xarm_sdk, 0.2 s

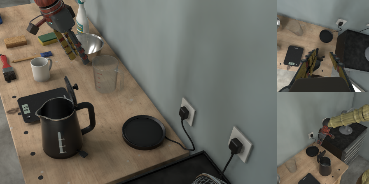R 406 493 1304, 28 21 -94, 85 -51 14, 52. Camera 848 -318 1934, -21 73 -65, 95 32 5
arm.set_servo_cartesian([405.7, 492.5, 1304.3, 171.4, -18.8, 61.9])
arm.set_gripper_position(337)

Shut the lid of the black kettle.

arm.set_servo_cartesian([389.2, 520.6, 1291.2, 180.9, -20.5, 48.2])
